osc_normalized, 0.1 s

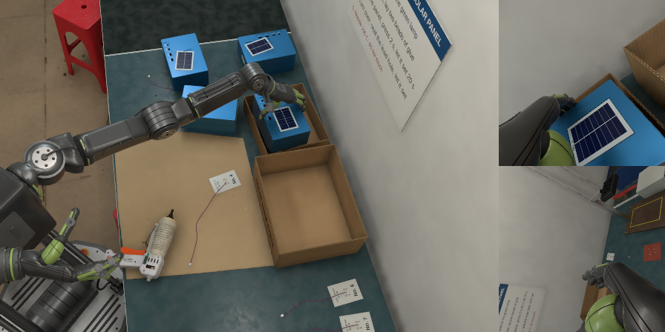R 366 118 1235, 19 98 10, 90 -13 -41, 96, tips 15 -12 123, 21 106 124, 4 106 126, -13 107 122, -28 103 103. L 399 829 849, 0 -1 -100, -64 -77 1, 96, tips 15 24 117, 21 -118 116, 4 -118 118, -12 -117 116, -28 -110 98. Camera 756 -16 2083, -24 44 -87, 84 54 4

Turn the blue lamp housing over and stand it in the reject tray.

[0.000, 0.000, 0.000, 0.000, 0.000, 0.000, -1.00, 0.000, 0.000, 0.000, 0.000, 0.000, 0.000, 0.000, 0.000, 0.000, 0.000, 0.000, 0.000, 0.000, 0.000, 0.000, 0.000, -0.001, -0.063, 0.000, 0.000, 0.000, -1.00, 0.000, 0.000, 0.000, 0.000, 0.000, 0.000, 0.000, 0.000, 0.000, 0.000, 0.000, 0.000, 0.000, 0.000, 0.000]
